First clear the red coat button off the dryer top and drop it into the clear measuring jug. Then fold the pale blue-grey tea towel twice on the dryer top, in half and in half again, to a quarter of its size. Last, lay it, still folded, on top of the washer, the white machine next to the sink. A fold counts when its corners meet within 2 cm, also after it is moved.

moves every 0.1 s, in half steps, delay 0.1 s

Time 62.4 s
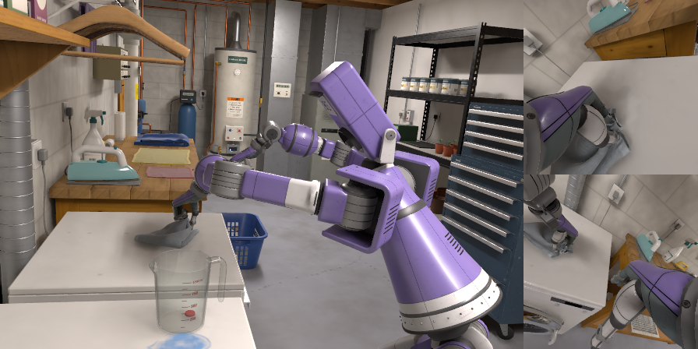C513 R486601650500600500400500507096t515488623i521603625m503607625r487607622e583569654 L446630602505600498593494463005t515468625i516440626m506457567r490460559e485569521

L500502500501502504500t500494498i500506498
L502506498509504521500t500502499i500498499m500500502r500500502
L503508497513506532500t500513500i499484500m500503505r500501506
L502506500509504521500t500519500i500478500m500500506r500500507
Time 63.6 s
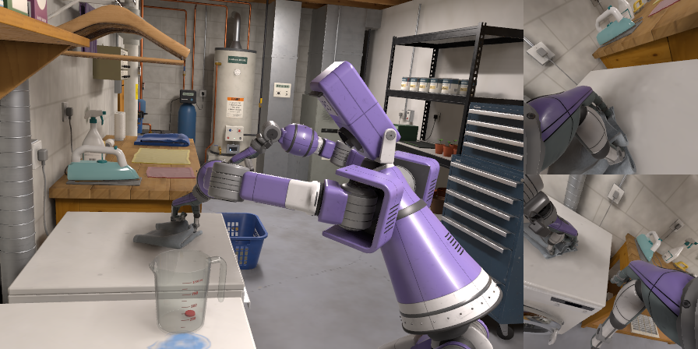C513 R486601650500600500400500507096t515488623i521603625m503607625r487607622e583569654 L443631602492600504592509462042t514494623i515416625m506457574r490460566e485570518

Lt501477498i501517498
Lt501484498m500500497r500500497
Lm500500497r500500497
Lt500498500i499501500m500500497
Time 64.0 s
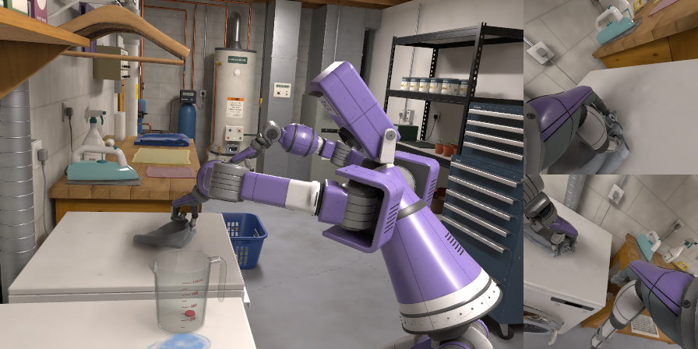C513 R486601650500600500400500507096t515488623i521603625m503607625r487607622e583569654 L443631602492600504592509462014t515474623i516432624m506457571r490460563e485570518

Lt500501501i499499501m500500497r500500497
Lm500500497
Lm500499498r500499499
Lm500499500
Lt500504501i500497501m500500502r500499501
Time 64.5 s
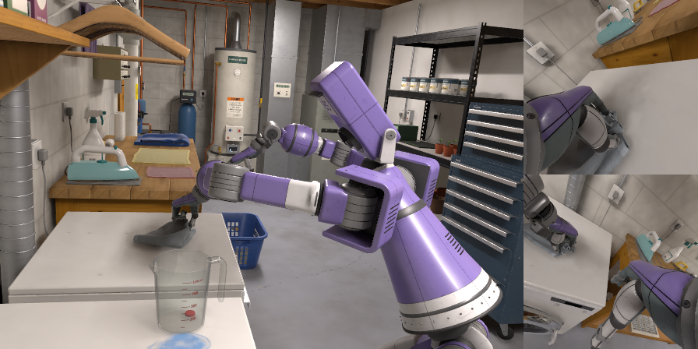C513 R486601650500600500400500507096t515488623i521603625m503607625r487607622e583569654 L443631603491600504592509462014t515473623i515432625m506456566r490459559e485570518

L498500500t499515502i499486502m500500502r500500503
Lt500526501i500475501m500500502r500501505
L500502500t500526500i500475500m500500506r500501505
Lt500523498i500480498r500501504
Lt500518498i500488498
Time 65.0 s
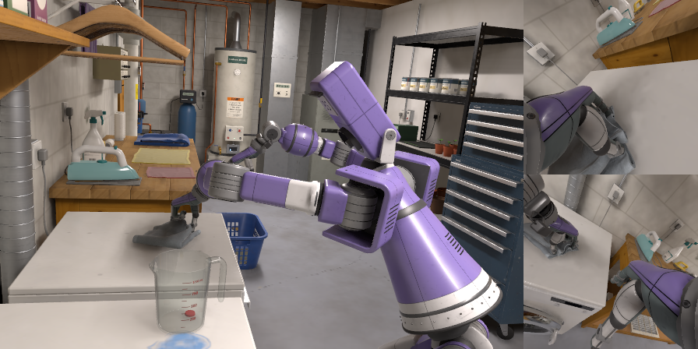C513 R486601650500600500400500507096t515488623i521603625m503607625r487607622e583569654 L443631603491600504592509462044t515492625i515410626m506456570r490460564e485570518

Lt501514498i500495499m500500502
Li500502500
L500504500t501504499i500504501
Lt500492502i500507502m500500499
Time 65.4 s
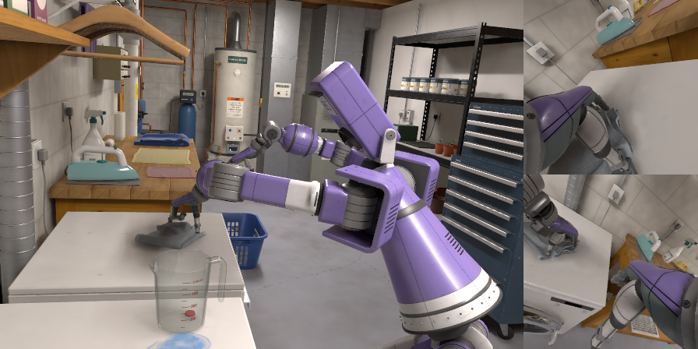C513 R486601650500600500400500507096t515488623i521603625m503607625r487607622e583569654 L443631603492600504592509462066t515509623i515400625m506456574r490460566e485570518

Lt500483503i500512502m500500497r500500497
Lt500479503i500515502
Lt501479502i501515501m500500497r500500497
L498506500i501509500m500500497r500500497
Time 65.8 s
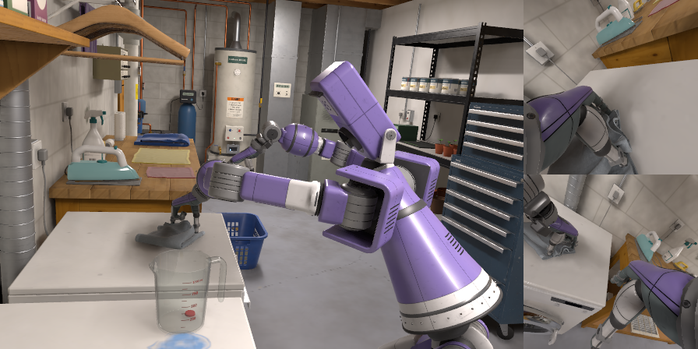C513 R486601650500600500400500507096t515488623i521603625m503607625r487607622e583569654 L443631603492600504592509462050t514500625i515412627m506456572r490460564e485570518

Lt501493500i500502500m500500497r500500497
Lt501499499i500496499m500500497r500500497
Lt501490498i500506498m500500497r500500497
Lt501491499i500506498m500500497r500499498
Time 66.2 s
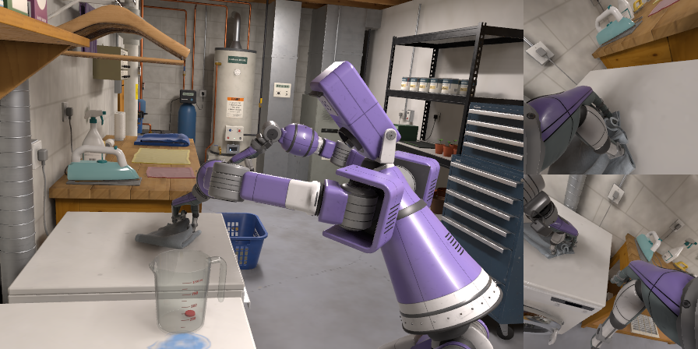C513 R486601650500600500400500507096t515488623i521603625m503607625r487607622e583569654 L443631603492600504592509462037t515490626i516419627m506456568r490460560e485570518

Lt501494499i500503499
Lt500495500i499502500m500500501r500499501
Lt500497500i500501500m500500503r500500502
Lr500500503
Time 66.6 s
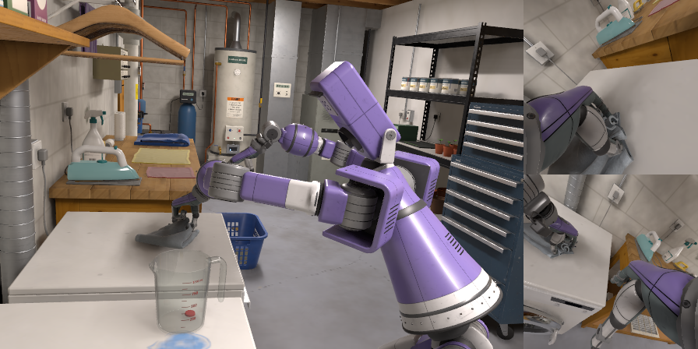C513 R486601650500600500400500507096t515488623i521603625m503607625r487607622e583569654 L443631603492600504592509462028t515484624i515424626m506456567r490459559e485570518

Lt500497500i500502500m500500503r500500503
Li500501500
L498504500497500497500m500500502r500500502
L500506500496500489500i500501500m500500502
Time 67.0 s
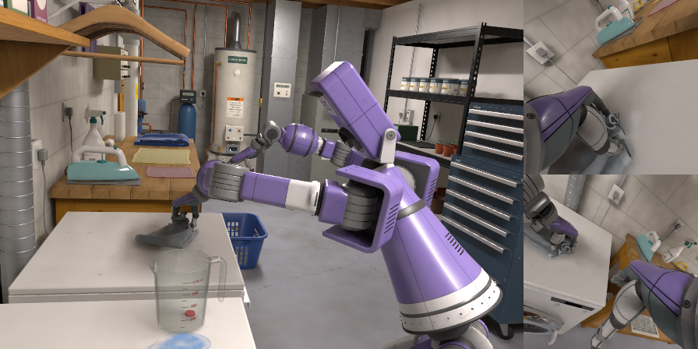C513 R486601650500600500400500507096t515488623i521603625m503607625r487607622e583569654 L443631603492600503592509462027t515483625i515425626m506456570r490459562e485570518

L500508500495500487500m500500502r500501502
L500506500496500493500
Lm500500501
Lt500499500
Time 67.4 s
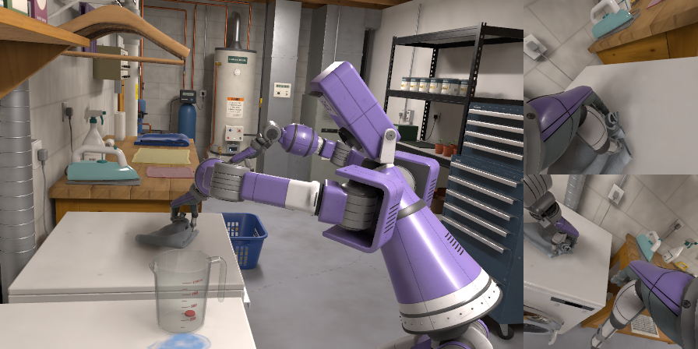C513 R486601650500600500400500507096t515488623i521603625m503607625r487607622e583569654 L443632602499600501593501462025t515481624i515425626m506456572r490460564e485570520

Lm500500501
hold
Lt500505501i499496501
Lt500518501i499483501m500500501r500500501
Lt500528499i500475499m500500502r500500502
Lt501528497i501474497
Lt501523495i502479495m500500501
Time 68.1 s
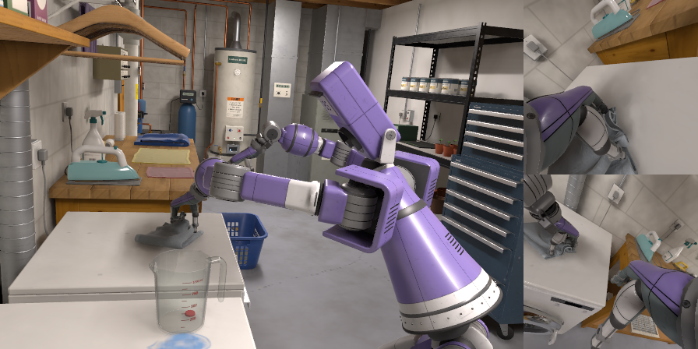C513 R486601650500600500400500507096t515488623i521603625m503607625r487607622e583569654 L443631603499600501593501462054t514500625i514406626m506456574r490460566e485570520

Lt501516495i501486495
Lt501510496i500497499
Li500503501
Lt500501499
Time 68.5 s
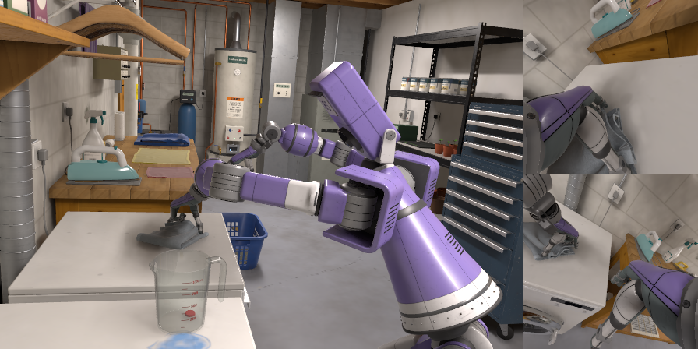C513 R486601650500600500400500507096t515488623i521603625m503607625r487607622e583569654 L443632602499600500593501462080t516519620i516392623m506456574r490460566e485570520

Lt501497502i500502501
Lt500494503
Lt500493503
Lt499494502
Lt499495502
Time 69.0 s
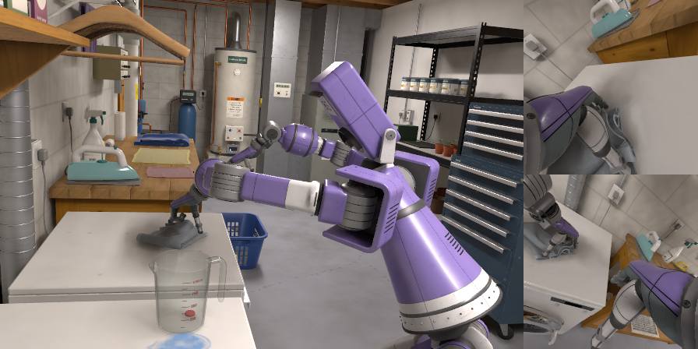C513 R486601650500600500400500507096t515488623i521603625m503607625r487607622e583569654 L443632602499600500593501462075t516516622i516394624m506456574r490460566e485570520

Lt499496501
hold
hold
hold
hold
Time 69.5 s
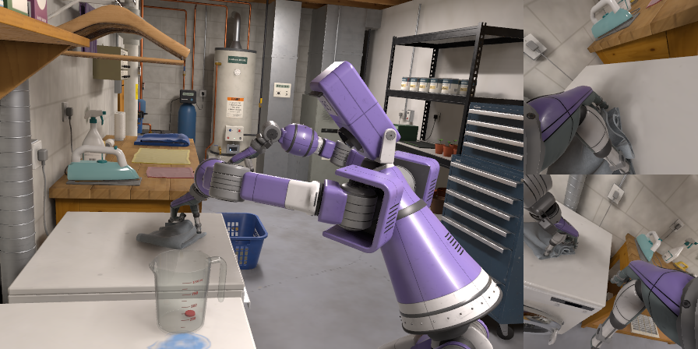C513 R486601650500600500400500507096t515488623i521603625m503607625r487607622e583569654 L443632602499600500593501462071t515511623i516394624m506456574r490460566e485570520

hold
hold
Lt501499500
hold
Lt501498500
hold
Lt501497500
hold
Lt500498500
Lt500498501
hold
hold
Lt500499500
hold
hold
hold
Lt499500500
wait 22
Lt499499500
hold
hold
hold
hold
L498502500
hold
L498502500
Lt500499500
hold
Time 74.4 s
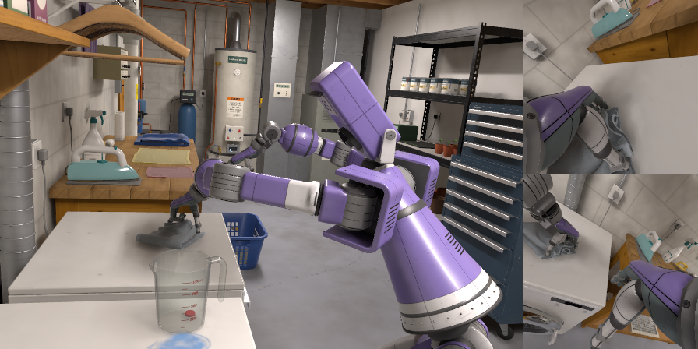C513 R486601650500600500400500507096t515488623i521603625m503607625r487607622e583569654 L443632602499600500593501462068t515508623i516394624m506456574r490460566e485570520

L500502500
Lt500499501
hold
hold
Lt501500500
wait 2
L498488502
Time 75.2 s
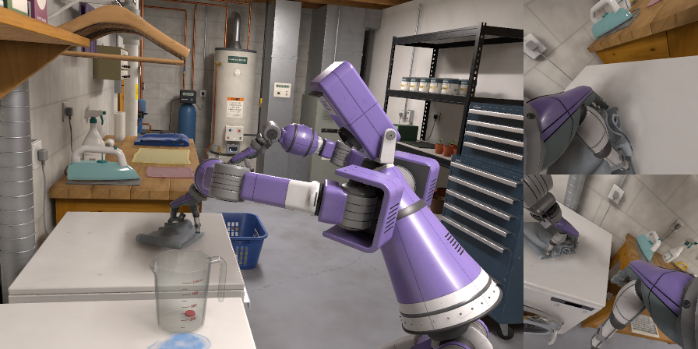C513 R486601650500600500400500507096t515488623i521603625m503607625r487607622e583569654 L443632602499600500593501462067t516508623i516394624m506456574r490460566e485570520

L497474507e503480505
L500460510
L506452511t499503500
L511452512t499504500
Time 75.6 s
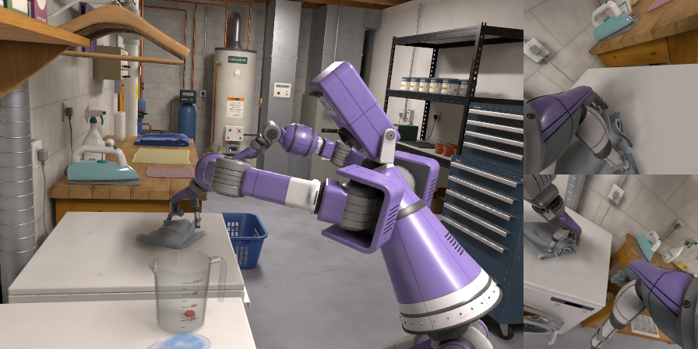C513 R486601650500600500400500507096t515488623i521603625m503607625r487607622e583569654 L443626604499600500593501462068t516508623i516394624m506456574r490460566e485567521

L515462511
L510478508
hold
L500500500
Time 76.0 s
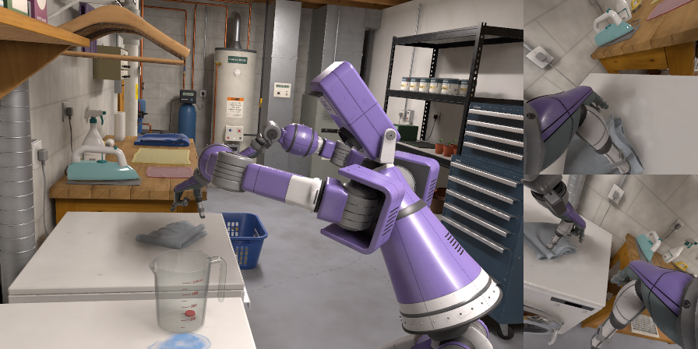C513 R486601650500600500400500507096t515488623i521603625m503607625r487607622e583569654 L445619606499600501593501462072t515512623i516394624m506456574r490460566e486564522

hold
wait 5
L500500498500502498500t500493501i499505501
L500502498500504498500t500488501i499511501
L500502498500506498500t500486501i500511501
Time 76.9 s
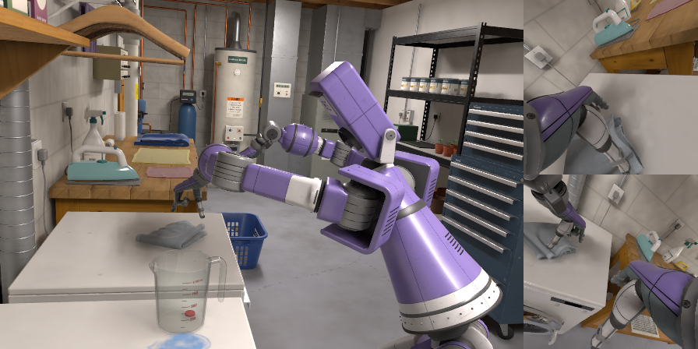C513 R486601650500600500400500507096t515488623i521603625m503607625r487607622e583569654 L445619605500600500592500461067t515510624i515398625m506456574r490460566e486564522

L500504498498506498500i500512501
L498502498498506498500t500495499i500513500
L500502498500508498500t500497498i500506500
L500502498500508498500t500492500i500504500
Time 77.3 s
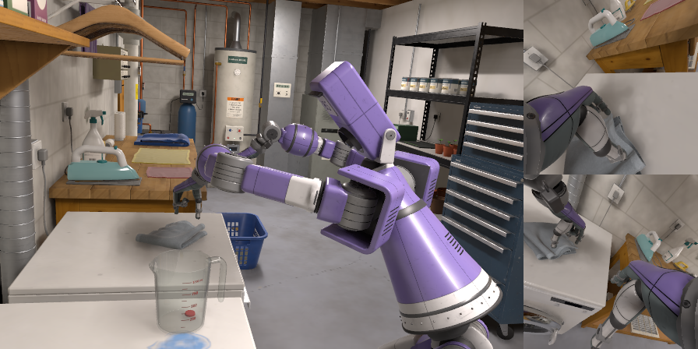C513 R486601650500600500400500507096t515488623i521603625m503607625r487607622e583569654 L445620605501600499590499457046t515497625i515414625m506456574r490460566e486564522

L500504498500506498500t500495500i500502500
L498502498500506498500t500496500i500503500
L498502498500506498500i500503500
L498502498500506498500t501488499i501513499m500500498r500500498
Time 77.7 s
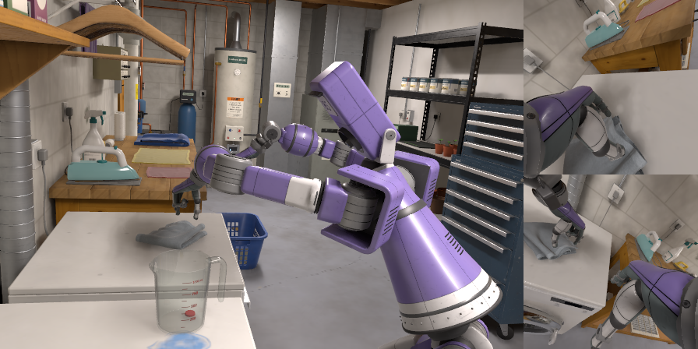C513 R486601650500600500400500507096t515488623i521603625m503607625r487607622e583569654 L445620605502600499588497452039t515491625i515417625m506456574r490460566e485565520

L498504498500506498500t500499500i500502500m500500499r499500500
L499504496498508498500i500497500m500500501
L499504496498506498500m500500501r500500501
L500502498500504498500
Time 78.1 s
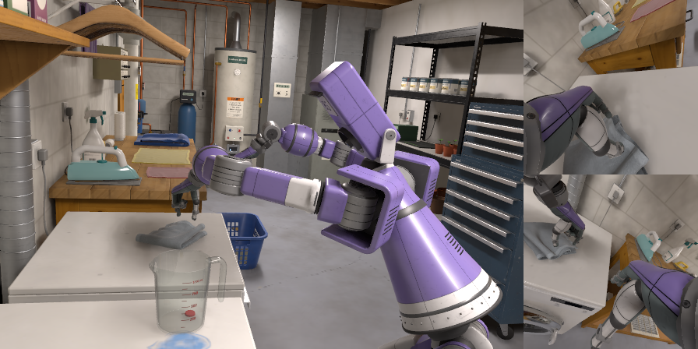C513 R486601650500600500400500507096t515488623i521603625m503607625r487607622e583569654 L445621604503600497585496448035t515488624i515419625m506456574r490460566e485566520

Li500499500
hold
hold
L502514500
L504526499
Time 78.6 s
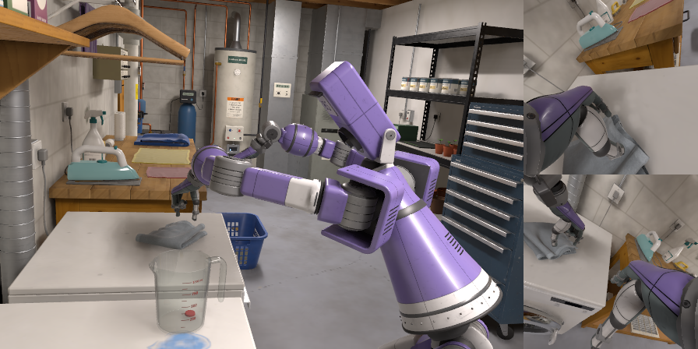C513 R486601650500600500400500507096t515488623i521603625m503607625r487607622e583569654 L445621604504600498585495447037t515489624i515417625m506456574r490460566e485566520

L502532500
L500530500e500508500
L500530500
L500522500
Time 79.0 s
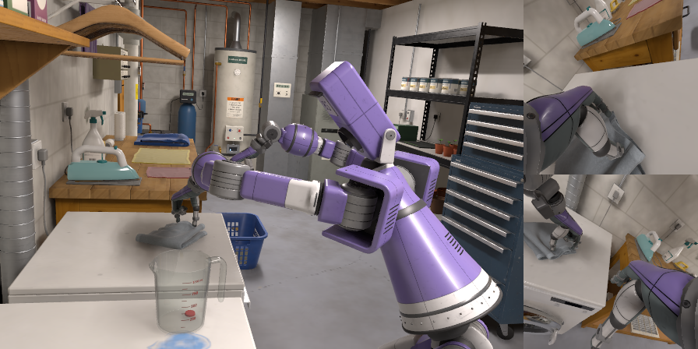C513 R486601650500600500400500507096t515488623i521603625m503607625r487607622e583569654 L445628604504600498585495447037t515489624i515417625m506456574r490460566e485569520

L500516500
L500510500
L500508500t500499500
hold
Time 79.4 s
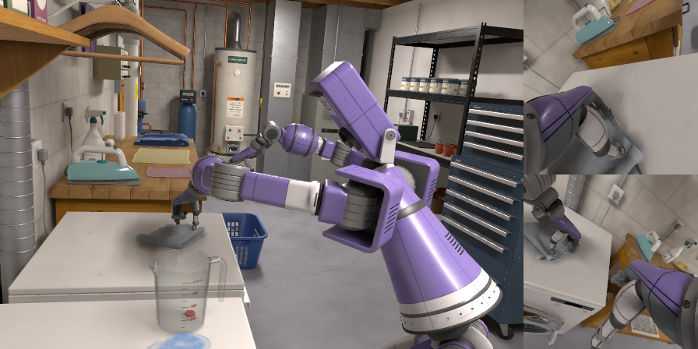C513 R486601650500600500400500507096t515488623i521603625m503607625r487607622e583569654 L445631604504600498585495447038t515490624i515417625m506456574r490460566e485570520

hold
L502504498497500497500t501505500i500493500
L503504497497500495500t501512500i500486500
L505504497t500520499i500479499
L505504495t500520498i500480497
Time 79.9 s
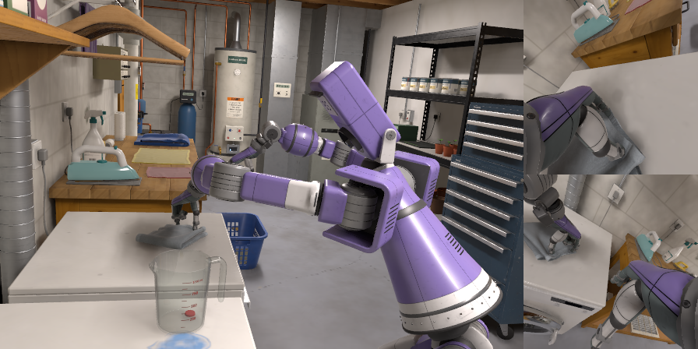C513 R486601650500600500400500507096t515488623i521603625m503607625r487607622e583569654 L446631604506600497585493447043t515493625i515413626m506456574r490460566e485570520

L505506495t500516497i501484496
L505504495
L505502497500500502500t500492502i500504501r500500499
L505500497t500478504i500515504m500500497r500500497
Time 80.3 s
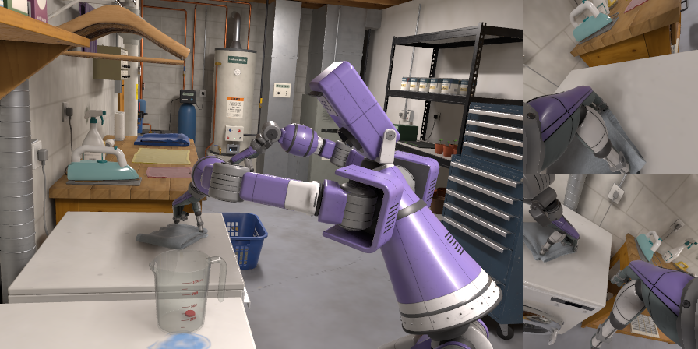C513 R486601650500600500400500507096t515488623i521603625m503607625r487607622e583569654 L447631603506600496585493447071t515513622i515396624m506456574r490460566e485570519

L505500497t501468503i500525504
L503502495m500500497r500500497
L503504495t501485500i501511501m500500497r500500497
L503504497t500493499i500503499m500500497
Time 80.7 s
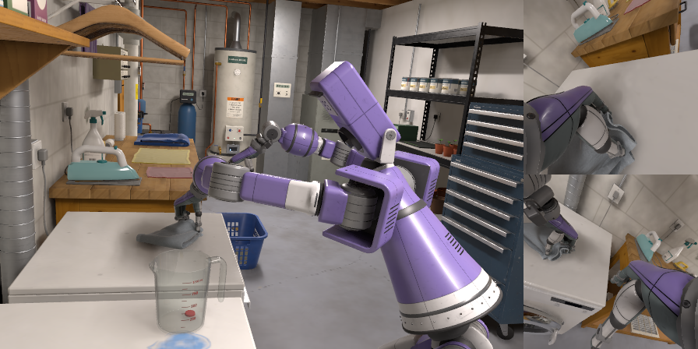C513 R486601650500600500400500507096t515488623i521603625m503607625r487607622e583569654 L448631602505600497585494447035t515487626i515418629m506456571r490460563e484570518

L502504498t500493498i500505497m500500497r500500497
Lt500497498i500501497m500500497r500500497
L500504500500500502500t500488498i500509497m500500497
Lt500488499i500510498r500499499
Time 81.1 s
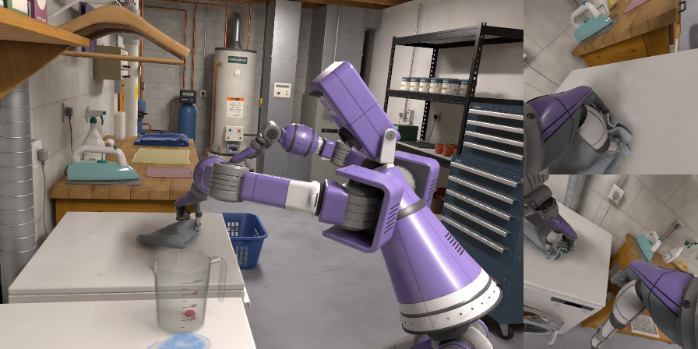C513 R486601650500600500400500507096t515488623i521603625m503607625r487607622e583569654 L448631602505600497585494447025t515480624i516424626m506456568r490460560e484570517

Li500509499r500498500
Lt501495500i500503500m500500502r500499502
Lt500499500m500500503r500500503
Li499499500m500500504
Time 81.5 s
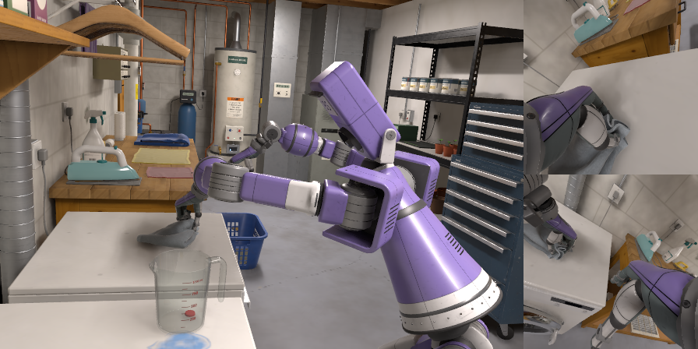C513 R486601650500600500400500507096t515488623i521603625m503607625r487607622e583569654 L449631602505600497585494447012t515471624i516432625m506456566r490458559e484570517

Lt500508502i499492502m500500502r500501503
Lt500526502i499477502m500501503r500501503
Lt500536500i500470500m500500505r500501504
Lt501536497i501472497r500500503
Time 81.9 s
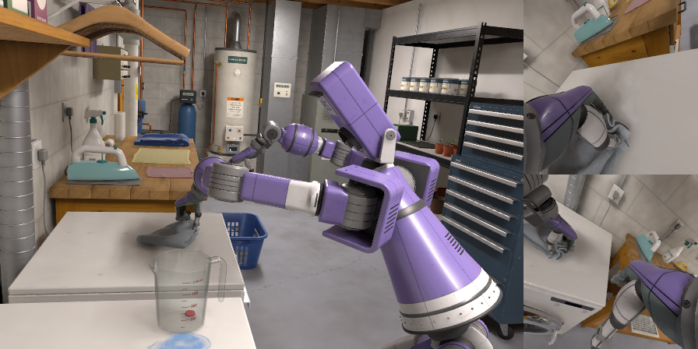C513 R486601650500600500400500507096t515488623i521603625m503607625r487607622e583569654 L448631602504600497585495447023t515478626i514422627m506457570r490460563e484570517

L500506498t501528494
Lt501519494
L500502500t501512495
hold
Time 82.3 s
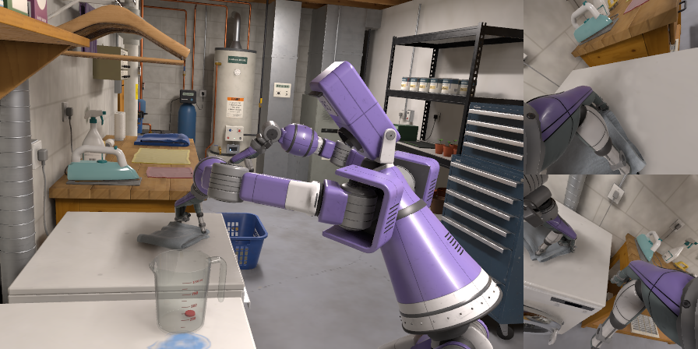C513 R486601650500600500400500507096t515488623i521603625m503607625r487607622e583569654 L448631602505600497585494447075t515516622i515397625m506456574r490460566e484570517

Lt500499500
Lt499492504
Lt499490504
hold
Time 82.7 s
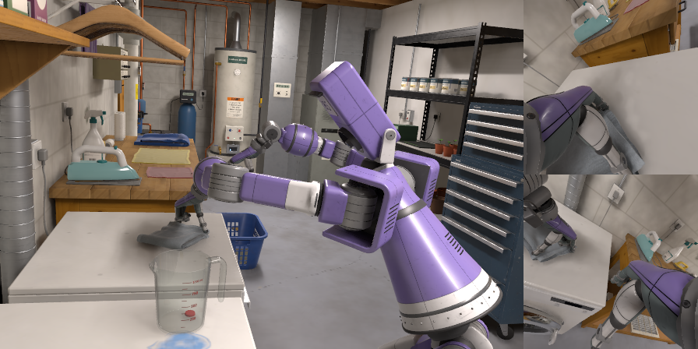C513 R486601650500600500400500507096t515488623i521603625m503607625r487607622e583569654 L448631602505600497585494447079t516520620i515396624m506456574r490460566e484570517

Lt500495502
hold
Lt500497501
L500502500
